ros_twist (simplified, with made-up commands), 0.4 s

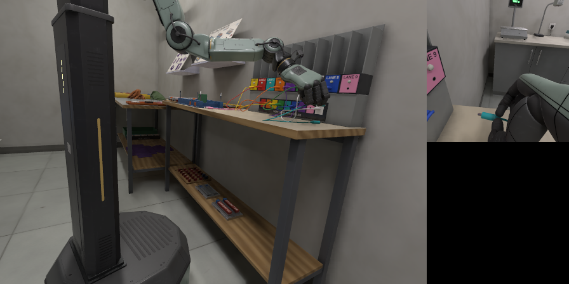R 461 -553 917, 44 -24 -86, -48 -88 0, 0, tips 22 42 129, 25 66 131, 8 53 78, -14 49 70. Base. Camera -312 -827 934, 69 69 -23, 72 -69 7

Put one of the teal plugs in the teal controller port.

twist: {linear: {x: -0.011, y: 0.151, z: 0.114}, angular: {x: 0.00, y: -0.01, z: 0.18}}
gripper: {position: 0.000}
thumb: {thumb_x: 0.001, thumb_y: 0.008, thumb_z: -0.003}
index: {index_x: 0.004, index_y: -0.009, index_z: -0.005}
middle: {middle_x: 0.000, middle_y: 0.002, middle_z: -0.004}
ring: {ring_x: 0.000, ring_y: 0.006, ring_z: -0.006}
cmd_vel: {linear: {x: 0.000, y: 0.000}, angular: {z: 0.000}}
